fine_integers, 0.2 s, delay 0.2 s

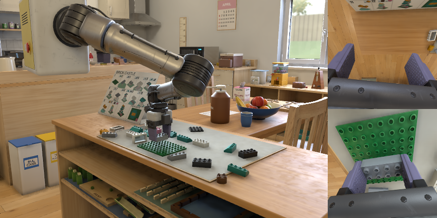R 358 -152 57, 0 0 -100, 98 21 0, 62. L 372 526 334, 0 0 -100, 0 -100 0, 94. Base. Camera -235 -1213 413, 49 85 -20, 87 -50 -1
35765,-15165,5654,19752,24403,-58,6241,37215,52562,33362,-31403,0,1,9400,0,0,0

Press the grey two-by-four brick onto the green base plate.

35565,-14713,4954,19864,24331,69,5000,37235,52533,33363,-31414,0,-8,9400,4,11,-2
